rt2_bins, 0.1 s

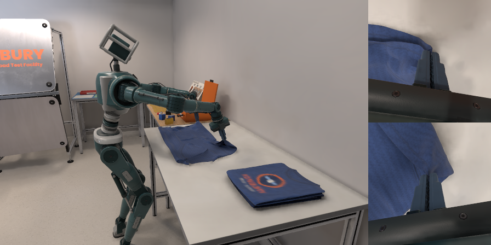R 591 -364 83, 35 -2 -94, 93 -9 35, 3. L 643 132 61, 19 0 -98, 95 -25 18, 2. Base. Camera -135 -1533 581, 35 89 -28, 93 -37 -1

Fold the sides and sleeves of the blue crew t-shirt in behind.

0 127 129 131 128 129 128 243 130 130 127 127 127 136 248 128 128 128
